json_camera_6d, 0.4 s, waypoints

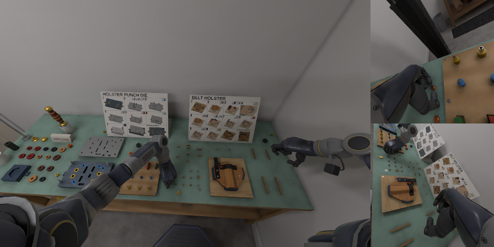R 412 150 589, 0 67 75, -67 -55 49, 20, tips 17 22 107, 17 71 108, 6 43 74, -9 40 66, -21 39 59. L -102 310 755, 0 67 74, -36 -69 63, 12, tips 17 -28 107, 18 -66 108, 7 -44 74, -10 -40 66, -22 -39 59. Base. Head 3 48. Camera 769, 0 -67 -74
{"right": {"position": [0.412, 0.150, 0.589], "rotation": [-0.739, 0.503, -0.448, -0.673, -0.551, 0.492], "gripper": 0.020, "thumb": [0.017, 0.022, 0.107], "index": [0.017, 0.071, 0.108], "middle": [0.006, 0.043, 0.074], "ring": [-0.009, 0.040, 0.066], "little": [-0.021, 0.039, 0.059]}, "left": {"position": [-0.102, 0.310, 0.755], "rotation": [-0.934, 0.264, -0.239, -0.356, -0.694, 0.626], "gripper": 0.012, "thumb": [0.017, -0.028, 0.107], "index": [0.018, -0.066, 0.108], "middle": [0.007, -0.044, 0.074], "ring": [-0.010, -0.040, 0.066], "little": [-0.022, -0.039, 0.059]}, "base": [0.000, 0.000, 0.000], "head": [0.052, 0.838]}

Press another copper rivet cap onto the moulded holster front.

{"right": {"position": [0.412, 0.150, 0.588], "rotation": [-0.739, 0.503, -0.448, -0.674, -0.551, 0.492], "gripper": 0.020, "thumb": [0.017, 0.022, 0.107], "index": [0.017, 0.071, 0.108], "middle": [0.006, 0.044, 0.074], "ring": [-0.010, 0.041, 0.066], "little": [-0.021, 0.039, 0.059]}, "left": {"position": [-0.102, 0.314, 0.758], "rotation": [-0.934, 0.266, -0.238, -0.357, -0.695, 0.624], "gripper": 0.011, "thumb": [0.017, -0.028, 0.107], "index": [0.018, -0.066, 0.108], "middle": [0.007, -0.044, 0.073], "ring": [-0.010, -0.040, 0.065], "little": [-0.022, -0.039, 0.060]}, "base": [0.000, 0.000, 0.000], "head": [0.054, 0.838]}
